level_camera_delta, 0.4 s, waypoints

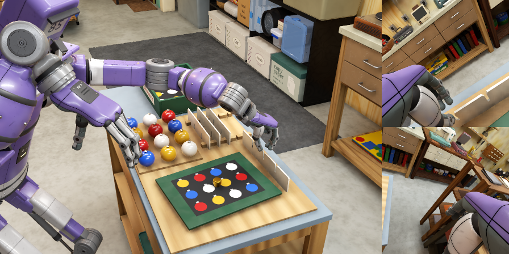R -162 417 596, 0 100 0, 96 0 -29, 96, tips 15 -12 123, 21 106 124, 4 106 125, -13 107 122. L 217 738 1054, 4 100 2, -93 4 -36, 14, tips 15 -32 124, 24 -62 125, 6 -61 125, -10 -40 66. Base. Camera 825, -1 53 85, 100 2 0

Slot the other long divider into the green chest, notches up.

R500500500 L500534500500500500499t500500500i500500501m500500500r500500500 B500500500
